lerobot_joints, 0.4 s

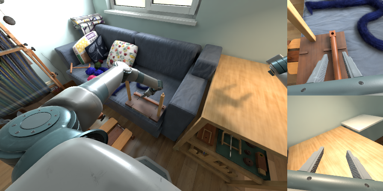R joints 73 32 -59 76 11 -74 -97, 933 -378 984, 82 -41 -39, -54 -78 -31, 70. L joints 74 26 -116 66 64 -80 -37, 675 387 557, 1 57 -82, 100 -2 0, 45. Torso joints 578. Base. Head 32 49. Camera 123 41 1300, 56 35 -75, 52 -85 0
{"right_j1.pos": 73.5, "right_j2.pos": 31.9, "right_j3.pos": -58.9, "right_j4.pos": 75.8, "right_j5.pos": 11.0, "right_j6.pos": -74.1, "right_j7.pos": -97.0, "right_grip.pos": 55, "left_j1.pos": 74.2, "left_j2.pos": 26.2, "left_j3.pos": -116.2, "left_j4.pos": 66.0, "left_j5.pos": 63.9, "left_j6.pos": -80.3, "left_j7.pos": -37.2, "left_grip.pos": 36, "t1.pos": 577.7, "forward.pos": 0.0, "left.pos": 0.0, "turn_left.pos": 0.0, "pan.pos": 31.5, "tilt.pos": 48.7}

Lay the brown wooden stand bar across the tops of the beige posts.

{"right_j1.pos": 73.5, "right_j2.pos": 31.9, "right_j3.pos": -58.9, "right_j4.pos": 75.8, "right_j5.pos": 11.0, "right_j6.pos": -74.1, "right_j7.pos": -97.0, "right_grip.pos": 55, "left_j1.pos": 70.4, "left_j2.pos": 24.2, "left_j3.pos": -116.0, "left_j4.pos": 60.1, "left_j5.pos": 62.8, "left_j6.pos": -77.1, "left_j7.pos": -38.6, "left_grip.pos": 36, "t1.pos": 577.8, "forward.pos": 0.0, "left.pos": 0.0, "turn_left.pos": 0.0, "pan.pos": 31.4, "tilt.pos": 48.7}
